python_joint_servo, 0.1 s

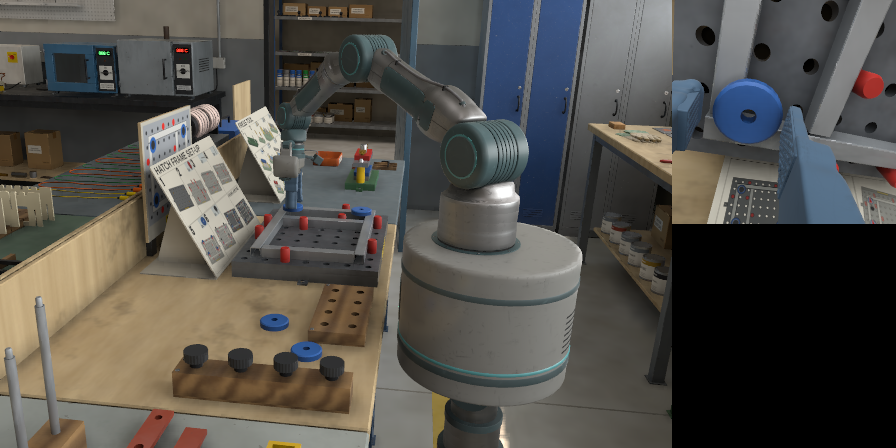R joints 31 62 61 5 61 -51, 636 -338 88, -4 12 -99, -29 95 12, 65. Torso joints 254. Base. Camera -217 1200 598, 40 -86 -31, -90 -43 2
arm.servo_j([0.539, 1.090, 1.070, 0.093, 1.072, -0.887])
arm.gripper.move(0.065)
torso.move(0.254)
base.move(0.000, 0.000, 0.000)

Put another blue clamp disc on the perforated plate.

arm.servo_j([0.524, 1.028, 1.156, 0.096, 1.048, -0.876])
